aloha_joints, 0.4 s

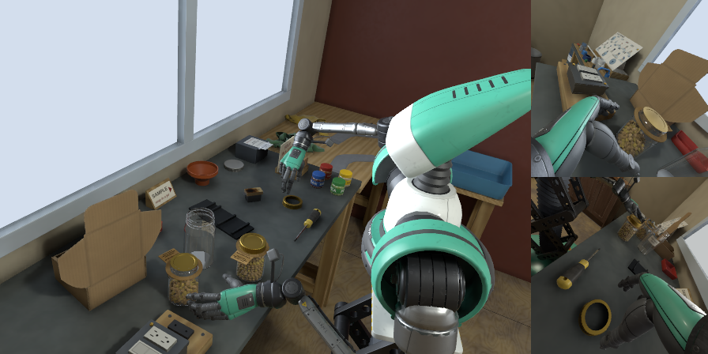R joints 38 89 -52 70 132 -80 -103, 358 -540 91, -1 0 -100, 26 97 0, 94, tips 16 -8 124, 24 101 126, 7 101 125, -10 40 66, -21 39 60. L joints -8 13 -35 120 -53 -56 136, 468 71 90, 80 -46 -38, -50 -87 1, 96, tips 15 12 123, 21 -106 124, 4 -106 125, -13 -107 122, -28 -104 102. Torso joints 317. Base. Camera 232 819 862, 15 -86 -49, -97 -23 11
[-0.135, 0.228, -0.606, 2.097, -0.917, -0.976, 2.365, 1.00, 0.015, 0.012, 0.123, 0.021, -0.106, 0.124, 0.004, -0.106, 0.125, -0.013, -0.107, 0.122, -0.028, -0.104, 0.102, 0.664, 1.546, -0.901, 1.225, 2.307, -1.398, -1.796, 0.98, 0.016, -0.008, 0.124, 0.024, 0.101, 0.126, 0.007, 0.101, 0.125, -0.010, 0.040, 0.066, -0.021, 0.039, 0.060, 0.317, 0.000, 0.000, 0.000]

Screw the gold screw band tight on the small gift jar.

[-0.134, 0.228, -0.606, 2.096, -0.917, -0.976, 2.365, 1.00, 0.015, 0.012, 0.123, 0.021, -0.106, 0.124, 0.004, -0.106, 0.125, -0.013, -0.107, 0.122, -0.028, -0.104, 0.102, 0.660, 1.521, -0.901, 1.200, 2.291, -1.416, -1.850, 0.98, 0.016, -0.008, 0.124, 0.024, 0.101, 0.126, 0.007, 0.101, 0.125, -0.010, 0.040, 0.066, -0.021, 0.039, 0.060, 0.317, 0.000, 0.000, 0.000]
